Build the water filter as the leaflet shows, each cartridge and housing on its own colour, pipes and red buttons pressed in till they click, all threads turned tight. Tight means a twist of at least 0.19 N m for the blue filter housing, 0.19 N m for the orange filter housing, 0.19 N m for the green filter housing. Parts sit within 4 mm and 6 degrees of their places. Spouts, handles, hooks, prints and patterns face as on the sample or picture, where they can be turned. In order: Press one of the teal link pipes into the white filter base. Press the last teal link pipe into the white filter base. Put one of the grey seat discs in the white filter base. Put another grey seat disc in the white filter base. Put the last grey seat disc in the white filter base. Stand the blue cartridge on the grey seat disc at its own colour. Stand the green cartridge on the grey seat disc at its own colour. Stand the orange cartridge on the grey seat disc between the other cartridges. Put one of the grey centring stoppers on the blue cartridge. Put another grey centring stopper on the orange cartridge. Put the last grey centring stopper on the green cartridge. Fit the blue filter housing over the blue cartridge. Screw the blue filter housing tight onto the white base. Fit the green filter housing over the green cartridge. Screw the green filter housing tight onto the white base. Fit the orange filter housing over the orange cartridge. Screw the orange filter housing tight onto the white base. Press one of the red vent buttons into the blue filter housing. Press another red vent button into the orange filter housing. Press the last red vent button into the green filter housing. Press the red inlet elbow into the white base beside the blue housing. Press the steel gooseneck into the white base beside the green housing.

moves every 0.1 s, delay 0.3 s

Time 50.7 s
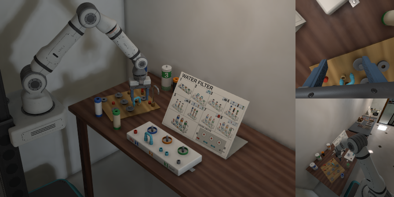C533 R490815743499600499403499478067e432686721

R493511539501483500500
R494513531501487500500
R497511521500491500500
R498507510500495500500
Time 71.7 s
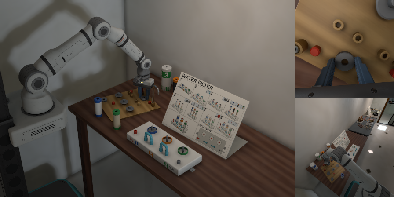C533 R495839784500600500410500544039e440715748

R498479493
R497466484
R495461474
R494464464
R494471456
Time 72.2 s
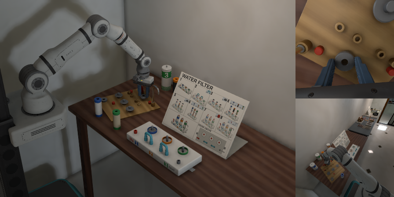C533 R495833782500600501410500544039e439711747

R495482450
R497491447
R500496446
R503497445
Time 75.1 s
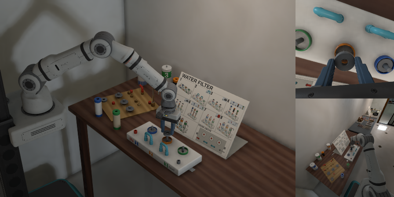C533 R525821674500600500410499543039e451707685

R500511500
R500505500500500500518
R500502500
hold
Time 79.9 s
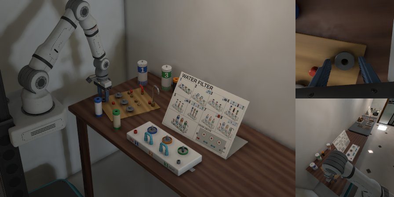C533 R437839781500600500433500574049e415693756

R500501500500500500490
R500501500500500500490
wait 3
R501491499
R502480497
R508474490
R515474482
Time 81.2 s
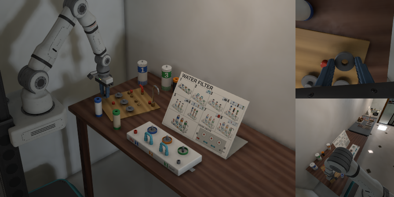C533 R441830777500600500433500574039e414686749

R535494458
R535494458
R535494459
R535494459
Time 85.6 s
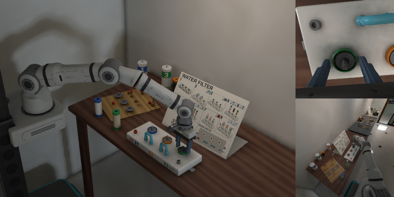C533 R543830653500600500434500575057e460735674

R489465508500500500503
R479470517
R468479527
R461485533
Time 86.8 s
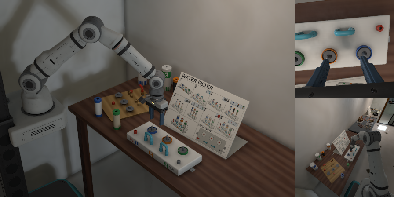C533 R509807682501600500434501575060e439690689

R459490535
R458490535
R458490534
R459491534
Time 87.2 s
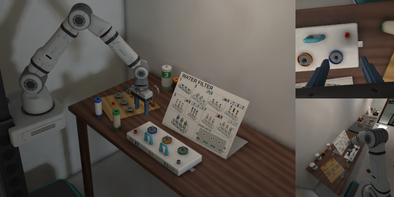C533 R491802697500600500434500575060e427678696

R459493534
R458495534
R458495534
R459494535
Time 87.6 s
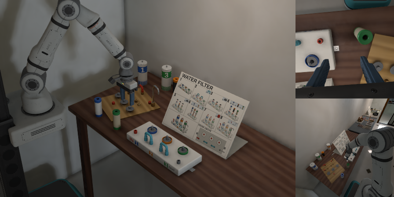C533 R473798712500600500434500575060e415670703

R459494535
R458495535
R459496534
R463499531
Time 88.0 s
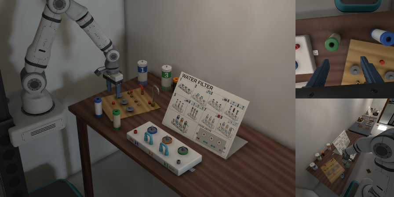C533 R455796727500600500434500575060e402664709

R469506527
R479519518
R489530510
R496531505
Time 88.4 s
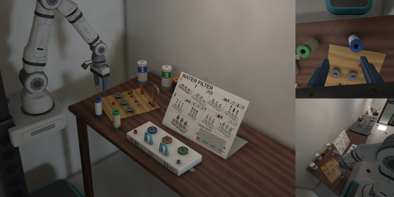C533 R438795742500600500434500575060e392661713

R499525502500500500500
R499514500
hold
hold
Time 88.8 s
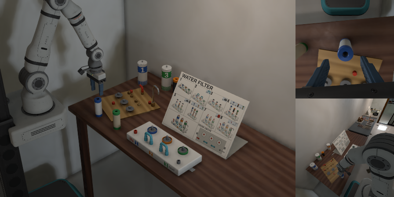C533 R433807746500600500434500575060e398665721

hold
R500508501
R500517501
R501524501
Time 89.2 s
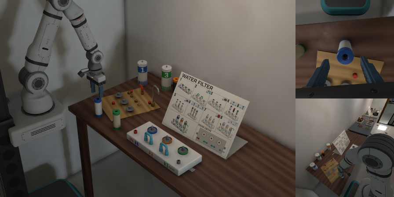C533 R433809746500600500434500575060e401666723

R500527501
R500524500
R500518500500500500460
R500510500500500500460
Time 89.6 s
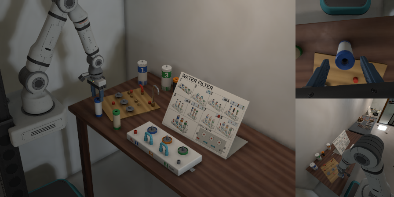C533 R433817746500600500434500575060e406670727

R500505500500500500460
R500501500501500500460
R500500500501500500460
R500500499500500500461
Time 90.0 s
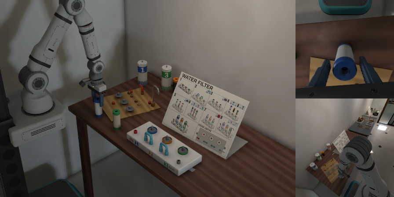C533 R433824746500600500434500575051e413676732

hold
hold
hold
R500490500
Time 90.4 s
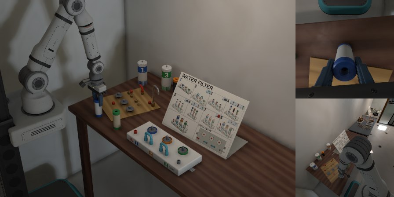C533 R433824746500600500434500575039e413676732

R500478500
R499465500
R499456500
R500450500
R501447500
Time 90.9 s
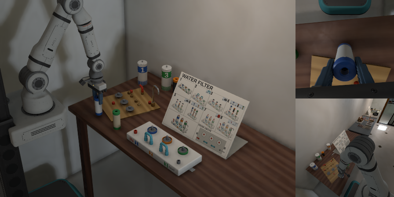C533 R434820746500600500434500575039e410673729

R501447500
R501449499
R503453498
R507460495
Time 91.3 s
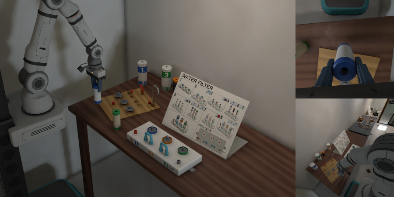C533 R433799746500600501434499575039e392662717

R517474489
R527488482
R536498476
R541503472
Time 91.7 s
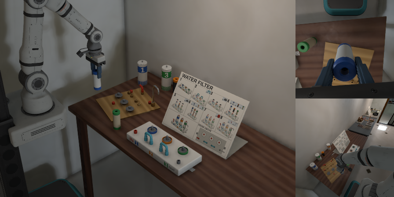C533 R435778745500600501434499575039e378657706

R543505470
R544506470
R544506470
R544506469
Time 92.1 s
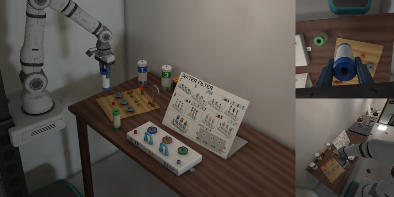C533 R449776735499600501434499575039e383658706

R543509470
R542512471
R541518472
R540523473
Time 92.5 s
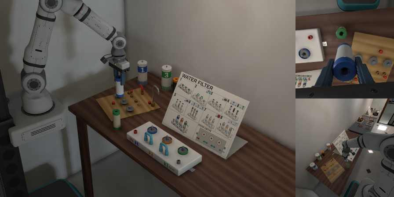C533 R468778722499600501434499575039e397662705

R539527474
R538528474500499499500
R536528475
R533526477
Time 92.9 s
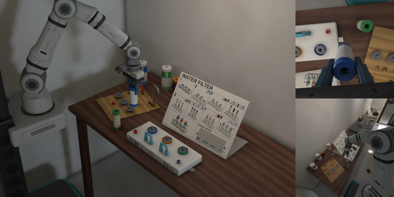C533 R486785709499600500434499575039e413669702

R526521483
R518515488
R509508494
hold
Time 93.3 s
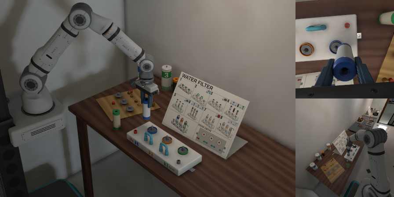C533 R501797698500600501433499574039e429680698

hold
hold
hold
R501505501
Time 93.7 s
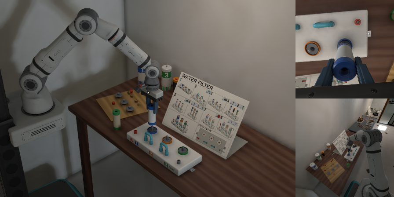C533 R506801694500600500433500574039e434684696

R502510502
R502514502
R501515501
R500515500
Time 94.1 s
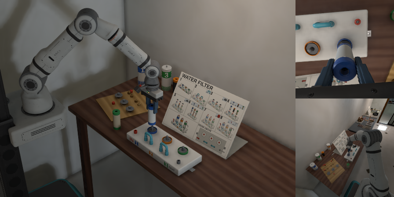C533 R506802695500600500433500574039e434684696

R499515500
R500511500
R500506500500500500521
hold
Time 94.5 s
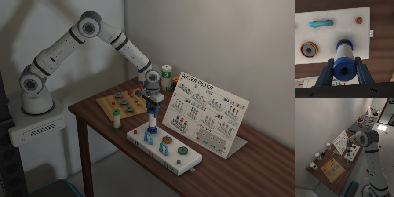C533 R507809695500600500433500574039e438688696

hold
hold
hold
hold
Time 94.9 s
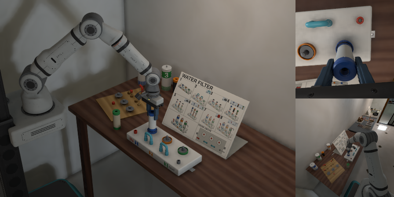C533 R507812695500600500433500574044e439689696

hold
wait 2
R500490500
R500479500
R498467500
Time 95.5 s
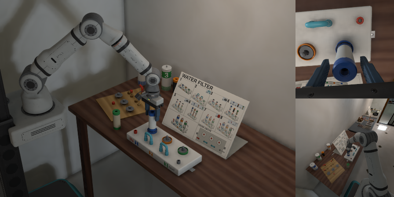C533 R507812695500600500433500574060e439689696

R496461501
R488466505
R478476510
R466487516
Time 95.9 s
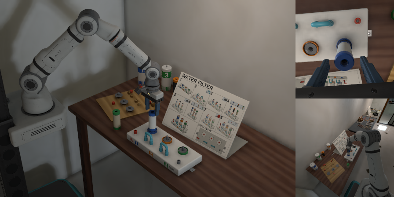C533 R506801695500600500433500574060e435685696

R457495520
R453499521
R452501521500500500500
R452501521
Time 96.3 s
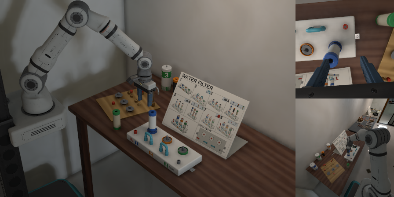C533 R495792701500600500433500574060e424676698

R453501521
R458505519
R465511516
R477523511
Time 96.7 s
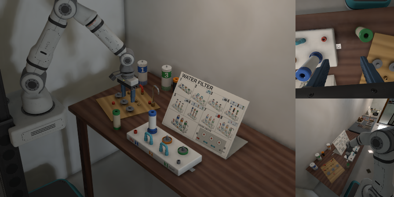C533 R474793710501600500433501574060e411668702

R488533506
R496532502
R498524500
R499512500
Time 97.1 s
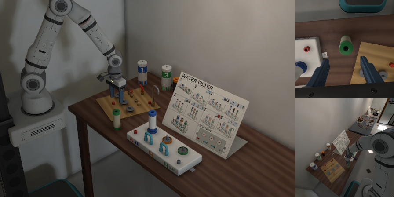C533 R461800716501600500433500574060e406665705

R500504500
hold
hold
R500508499
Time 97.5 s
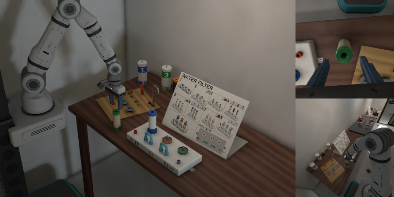C533 R460809717500600500433500574060e414670707

R499517498
R500524498
R500526499
R499524500
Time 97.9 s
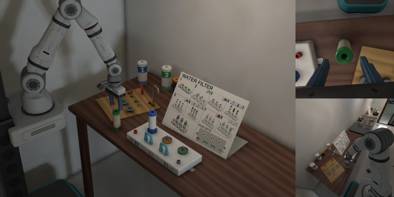C533 R460812716500600500433500574060e416671708

R500519500500500500460
R500511500500500500460
R500504500500500500460
R499501500500500500460
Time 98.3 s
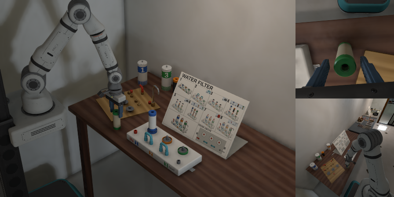C533 R460822716500600500433500574060e424677709

R500500500500500500460
hold
hold
hold
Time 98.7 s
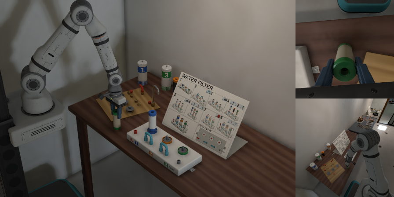C533 R460824716500600500433500574039e427679710

hold
R500490500
R500479500
R499465500
R500454500
R500448500
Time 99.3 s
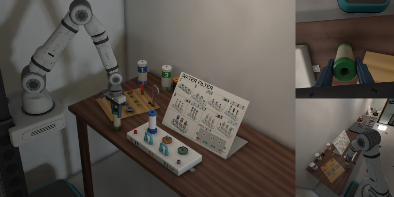C533 R461821716500600500433500574039e426678709

R500447500
R500447500
R501448499
R504453497
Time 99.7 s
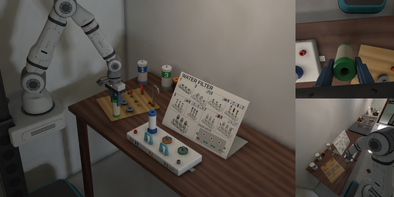C533 R460801716500600500433500574039e410668706

R509461494
R520475486
R530488478
R538498473
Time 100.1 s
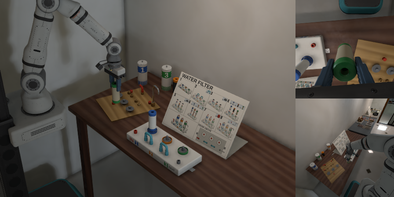C533 R461780715500600500433500574039e393660703

R542502470
R543503468
R543503468
R543503469
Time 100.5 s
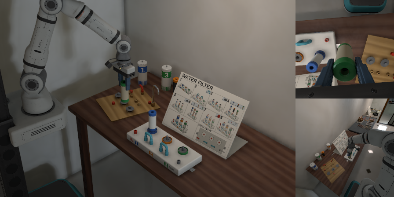C533 R475775705499600501433499574039e398662700

R544504469
R544504468
R543506468
R541511470
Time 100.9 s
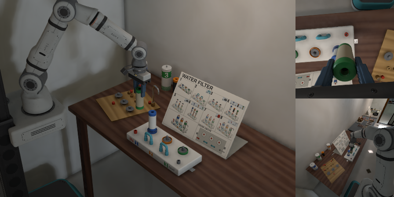C533 R494777691499600500433499574039e413668696

R540516471
R540521471
R539524471
R538525472
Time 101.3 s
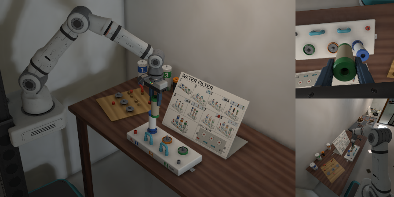C533 R512780677499600500433499574039e428679689

R538524473
R537524474
R534523475
R527519480
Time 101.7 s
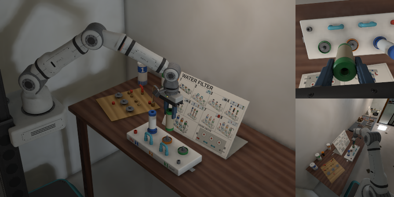C533 R529791665500600500433499574039e443695682

R519514487
R509507494
hold
hold
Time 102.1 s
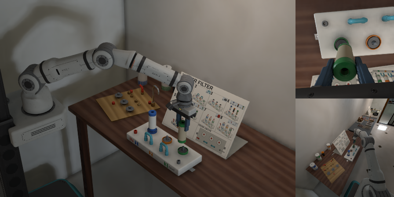C533 R542800655500600500433500574039e454716676

R500499500
hold
hold
R498504499
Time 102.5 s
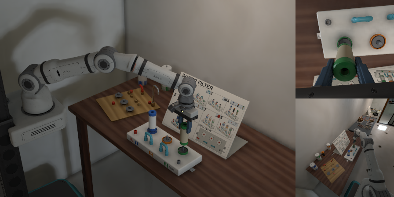C533 R543801654500600500433500574039e456720675

R498509498
R498513498
R499515499
R500516500
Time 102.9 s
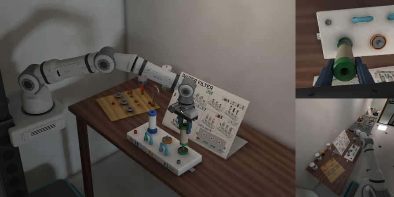C533 R543803654500600500433500574039e456721675

R500514500
R500510500
R500506500500500500521
hold
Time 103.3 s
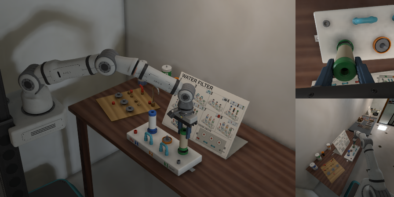C533 R543809653500600500433500574039e457723675

hold
hold
hold
hold
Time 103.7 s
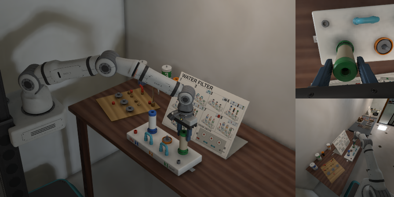C533 R543812653500600500433500574052e457725675

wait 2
R500490500
R500479500
R499466501
R498459504
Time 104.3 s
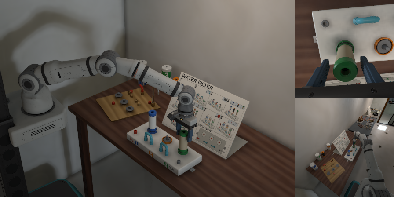C533 R543812653500600500433500574060e457725675

R495462513
R492471524
R488481536
R484488545
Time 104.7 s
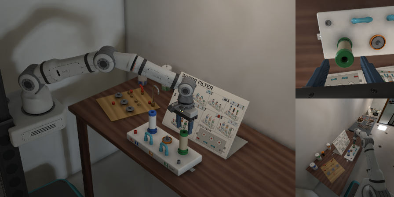C533 R543799654500600500433500574060e455718676

R482491549
R482492550500499500500
R483493550
R483492549
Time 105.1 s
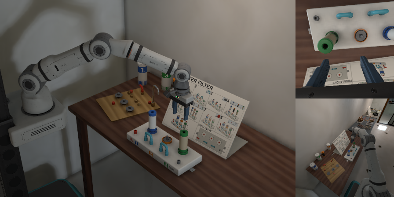C533 R538789669500600500433500574060e450705683

R483492549
R483492549
R482492549
R482492549
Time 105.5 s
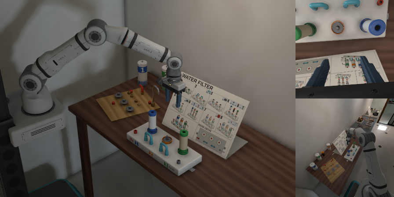C533 R530786691500600500432500574060e443694694

R483492549
R483493549500499500500
R483493549
R482492549
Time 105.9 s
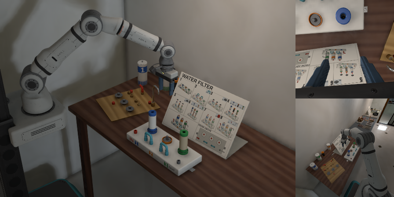C533 R523783712500600500432500574060e437688704

R483492549
R483493549
R483493549
R483492550
